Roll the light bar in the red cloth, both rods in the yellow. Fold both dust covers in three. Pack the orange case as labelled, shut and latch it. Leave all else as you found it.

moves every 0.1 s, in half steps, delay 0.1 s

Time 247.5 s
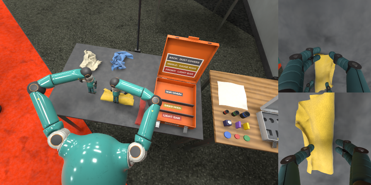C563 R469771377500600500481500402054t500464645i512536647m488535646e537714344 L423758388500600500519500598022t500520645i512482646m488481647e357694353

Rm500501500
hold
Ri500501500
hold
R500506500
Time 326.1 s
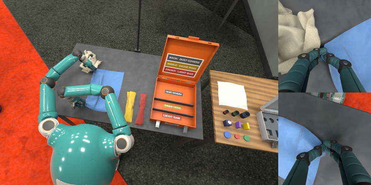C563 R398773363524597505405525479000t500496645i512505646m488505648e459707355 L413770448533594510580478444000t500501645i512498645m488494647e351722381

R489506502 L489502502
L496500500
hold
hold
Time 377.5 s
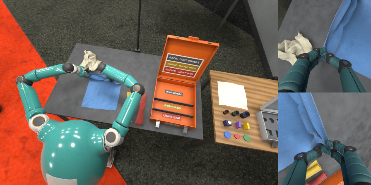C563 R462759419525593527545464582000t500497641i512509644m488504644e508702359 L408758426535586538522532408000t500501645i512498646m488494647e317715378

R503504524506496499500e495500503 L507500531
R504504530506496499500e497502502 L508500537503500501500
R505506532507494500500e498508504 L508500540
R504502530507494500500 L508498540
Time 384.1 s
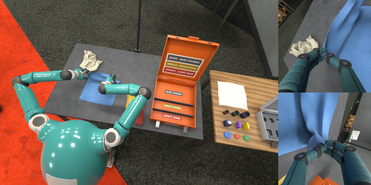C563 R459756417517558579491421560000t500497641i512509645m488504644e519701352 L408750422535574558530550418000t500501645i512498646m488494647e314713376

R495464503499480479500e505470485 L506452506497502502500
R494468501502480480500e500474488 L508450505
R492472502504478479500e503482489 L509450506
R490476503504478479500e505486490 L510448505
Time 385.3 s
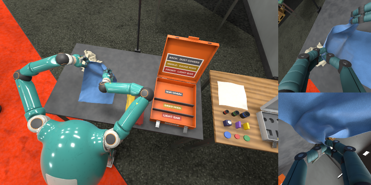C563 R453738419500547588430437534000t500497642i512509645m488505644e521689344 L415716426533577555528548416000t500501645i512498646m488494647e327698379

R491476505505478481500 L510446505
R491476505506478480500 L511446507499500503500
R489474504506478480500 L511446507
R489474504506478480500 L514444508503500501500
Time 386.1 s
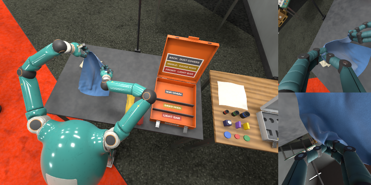C563 R448727421485540591409458503000t500497642i512509645m488505644e523685339 L420693429532576557528550418000t500501645i512498646m488494647e338688379

R489466504509478480500 L515440510507498496500
R490468506512478481500 L514442508508498498500
R487468506512478481500t500519488 L514442508506498499500
R489468504509478480500e506500491 L515442510506498499500
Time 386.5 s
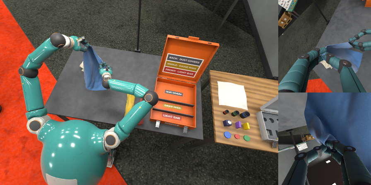C563 R446720422476535590405472485000t500497641i512509645m488504644e526685337 L423680431533573560530553420000t500501645i512498646m488494647e345683377

R490466506509478480500e509504492 L515442510505498497500
R490468506511478479500e506500491 L515440510507498496500
R489468504511478479500e506502494 L515440510508498498500
R489468504509478480500e506502494 L514440508508498498500
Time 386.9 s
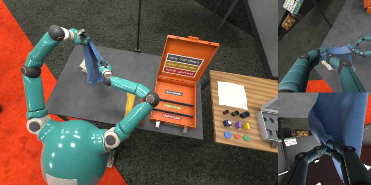C563 R443712424466532588406488468000t500498641i512510646m488504644e527685335 L426668433534570563532555423000t500501645i512498646m488494647e353677374

R489472504510480482500 L513444506508498498500
R494486501507488489500 L508462505
hold
Ri500480490
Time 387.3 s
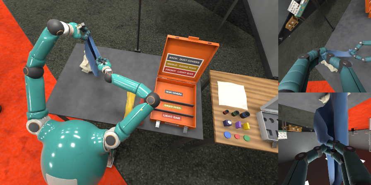C563 R441706424459530586410500457000t500498641i512510646m488504644e528684334 L429659434534568566533557425000t500502645i512498645m488495647e361672371

hold
hold
hold
hold
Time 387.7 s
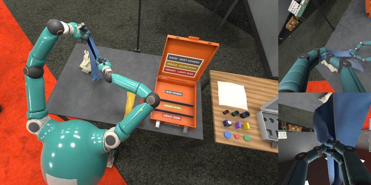C563 R441706424459529586410500457000t500498641i512510646m488504644e528684334 L429659434534567566533557425000t500502645i512498645m488495647e361671371

R500514500
R500516500t500512493i500486493m500490494
R502518499t500493501i500503499m500508500
R502518499499502498500t500473504i500519501m500524502
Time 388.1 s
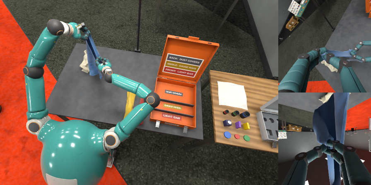C563 R441706424459529586410500457000t500498641i512510646m488504644e528685334 L429659435534567566533557425000t500502645i512498645m488495647e361672371

R503518498500502500500t500469505i500523501m500526503
R501514497t500473503i500524501m500525502
R502506496t500488501i500512500m500513501
R501502495i500503500m500505500
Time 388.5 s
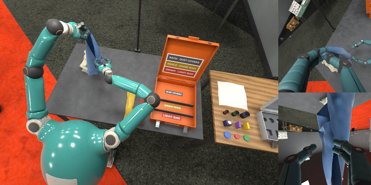C563 R441709424460529587409500458047t500467646i512533647m488531647e529686334 L428658435534567566533558425000t500502645i512498646m488495647e361671370

R501502495
R501502495
R503502493
R503502493
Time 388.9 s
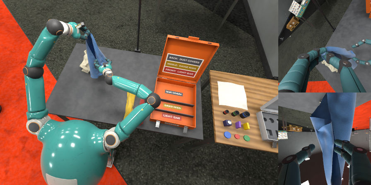C563 R441710423460529587409500458051t500465646i512533647m488533647e529686334 L428658435534567566533558425000t500502645i512498646m488495647e361671370

R503502493
R504502495
R502500496 L500500500498500501500
hold
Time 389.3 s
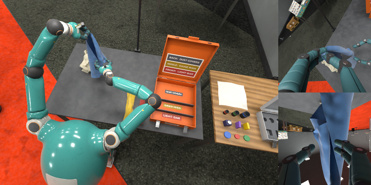C563 R442710422460529587409500458051t500465646i512533647m488533647e530687333 L428658435534567566533557425000t500502645i512498646m488495647e361671370

hold
R500500500
hold
hold
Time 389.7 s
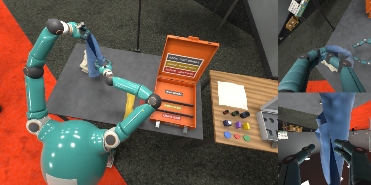C563 R442710421460529587409500458051t500465646i512533647m488533647e530687333 L428658435533567566533557425000t500502645i512498646m488495647e361671370

hold
hold
R505506490503500501500
R512512477505500501500
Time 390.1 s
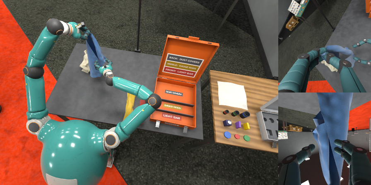C563 R442710421460529587409500458051t500465646i512533647m488533647e530687333 L428658435533567566533557425000t500502645i512498646m488495647e361671370

R515516470507500503500
R514514473507500503500
R512514474505500501500
R511514472505500501500
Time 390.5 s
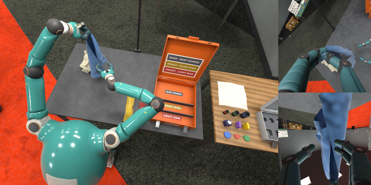C563 R445713415459525588409500458051t500465646i512533647m488533647e535691330 L429658435533567566533557425000t500502645i512498646m488495647e361671370

R513516471507500503500
R512514474
R508508486
R502502496501498502500
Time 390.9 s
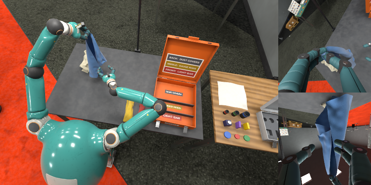C563 R448716410459521589409500458051t500465646i512533647m488533647e539694326 L429658435533567566533557425000t500502645i512498646m488495647e361671370

hold
R500500500500500500500
hold
hold
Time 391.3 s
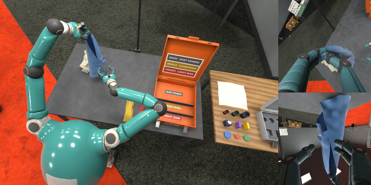C563 R448716410458520589410500457051t500466646i512533647m488533647e539695325 L429658435533567566533557425000t500502645i512498646m488495647e361671370

hold
hold
hold
hold
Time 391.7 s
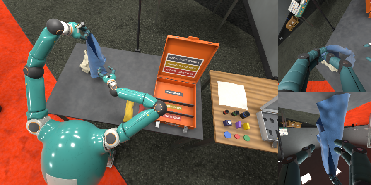C563 R448716410458521588410500457051t500465646i512533647m488533647e539695325 L429658435533567566533557425000t500502645i512498646m488495647e361671370

hold
hold
hold
hold
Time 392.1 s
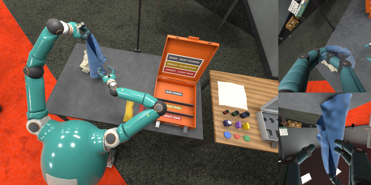C563 R448716410458521588410500457051t500466646i512533647m488533647e539695325 L429658435533567566533557425000t500502645i512498646m488495647e361671370

hold
hold
hold
hold
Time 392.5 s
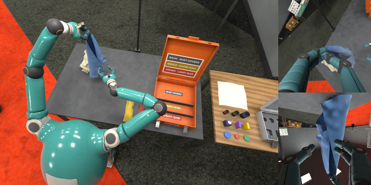C563 R448716410458521588410500457051t500465646i512533647m488533647e539695325 L429658435533567566533557425000t500502645i512498646m488495647e361671370

hold
hold
hold
hold
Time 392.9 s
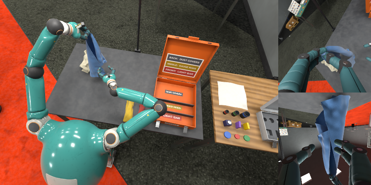C563 R448716410458521588410500457051t500465646i512533647m488533647e539695325 L429658435533567566533557425000t500502645i512498646m488495647e361671370

hold
hold
hold
hold
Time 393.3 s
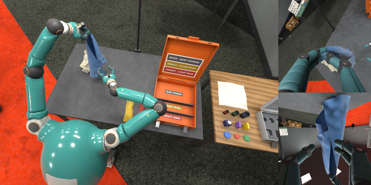C563 R448716410458521588410500457051t500465646i512533647m488533647e539695325 L429658435533567566533557425000t500502645i512498646m488495647e361671370

hold
hold
hold
hold
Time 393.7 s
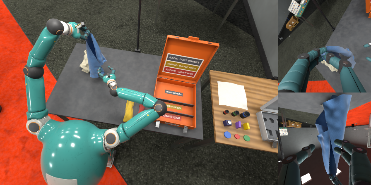C563 R448716410458521588410500457051t500465646i512533647m488533647e539695325 L429658435533567566533557425000t500502645i512498646m488495647e361671370

hold
hold
hold
hold
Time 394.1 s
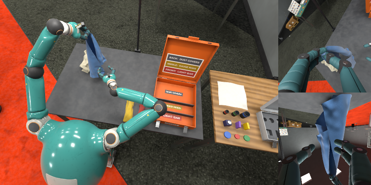C563 R448716410458521588410500457051t500465646i512533647m488533647e539695325 L429658435533567566533557425000t500502645i512498646m488495647e361671370

hold
hold
hold
hold
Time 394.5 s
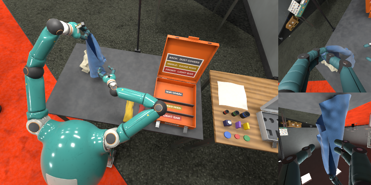C563 R448716410458521588410500457051t500465646i512533647m488533647e539695325 L429658435533567566533557425000t500502645i512498646m488495647e361671370

hold
hold
hold
R514502496495492496500t500502500i500498500m500498500 L504498500502508503500
R530502491491482494500t500504499 L508498498505516509500
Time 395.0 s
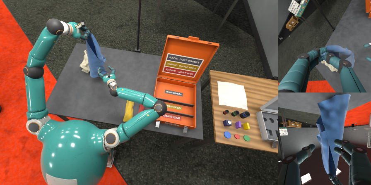C563 R448716409458521588410500457051t500466646i512533647m488533647e540695324 L429658435534567566532557425000t500502645i512498646m488495647e362671370

R536500490491478494500t500511498i500492499m500492499 L510498497506518510500
R536500490491478494500t500504499i500497499m500497499 L510498497506518510500
R530500491491480494500t500499500i500499500m500499500 L509498499506518510500
R525500492491482494500t500496501 L508500498506516510500
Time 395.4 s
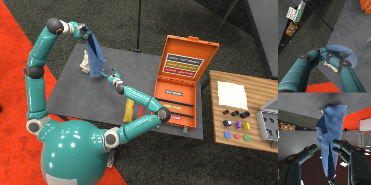C563 R454716407448528580416501445038t500473645i512528646m488528646e544695315 L430658434537567564520562424000t500501645i512498646m488494647e362671370

R525500492491482494500 L508500498505514509500
R524500493492482495500m500501500 L506500499505512509500
R522500494492484495500 L506498499504514507500
R524500493492482495500 L506498499505514509500
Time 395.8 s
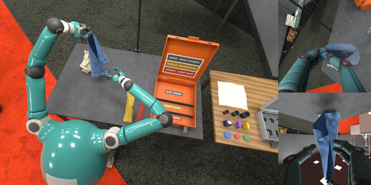C563 R460716406439534572424501435043t500469646i512530647m488529647e546694308 L432658434539567563507566425000t500501645i512498646m488494647e363671370

R525500492491478494500 L508498498506516510500
R523500495494476494500 L512498497508520509500
R520500502497476499500 L516498495510522508500
R518502506501474502500 L517498497511522507500
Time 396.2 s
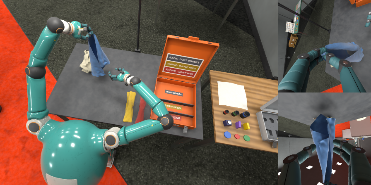C563 R466716405431540560435500424044t500469646i512530647m488530647e547698307 L435657433543567560491570429000t500501645i512498646m488494647e364671370

R515502510502474503500 L519498496511524507500
R514500512502476503500e499518526 L520498495511524507500
R514500515502476503500e498522532 L520498495511524507500
R515502514502476503500e497524534 L517500494510524508500
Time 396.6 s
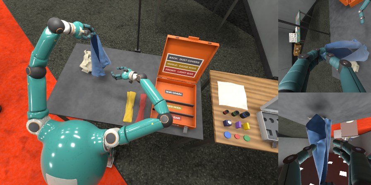C563 R469717407422539548447500415044t500469646i512530647m488530647e547700311 L438657432549565558477574436000t500501645i512498646m488494647e364672371

R514502512503476505500e496524535 L519500496510524508500
R514502512503476505500e494524536 L520498495511524507500
R515504514502476503500e492528540 L520498495511524507500
R515504514501476502500e487526545 L519498496511524507500
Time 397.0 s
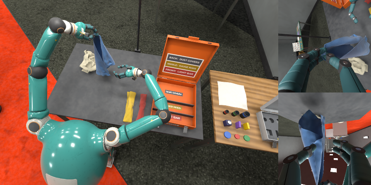C563 R472717409413536534463500407044t500469646i512530647m488530647e546705319 L443657431555564554462576448000t500501645i512498646m488495647e366673372

R514504515501478502500e484526547 L519498496511524507500
R510502513502482503500e487524536 L516498495508520505500
hold
hold
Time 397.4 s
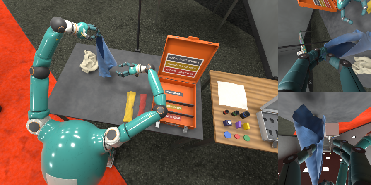C563 R475718412408534519480500402044t500469646i512530647m488530647e543711328 L447656430561563549450578461000t500501645i512498646m488494647e368673371

hold
hold
hold
hold
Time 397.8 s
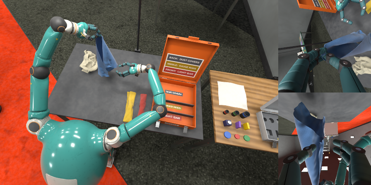C563 R475718412408534519480500402044t500469646i512530647m488530647e543711328 L447656429561563549450578461000t500501645i512498646m488494647e368673371

hold
hold
hold
hold
